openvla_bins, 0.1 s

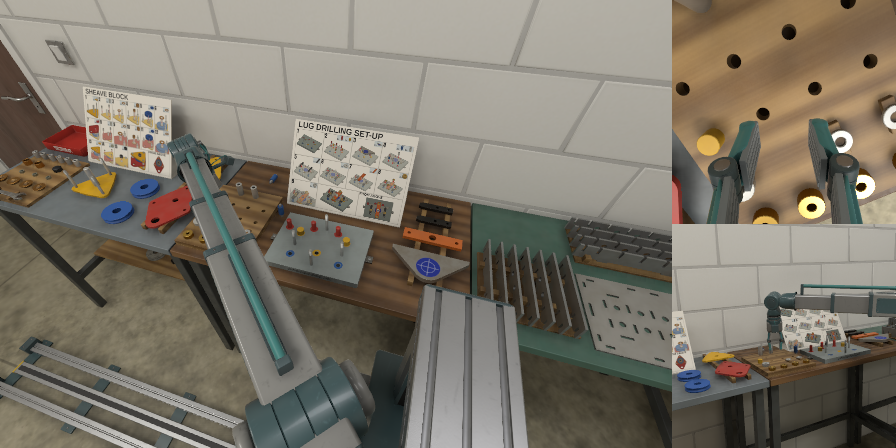R -376 -68 1035, 14 59 80, 75 46 -47, 37. Base. Camera 786, 0 -70 -72

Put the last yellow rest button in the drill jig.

116 126 135 121 123 131 98 128 128 128
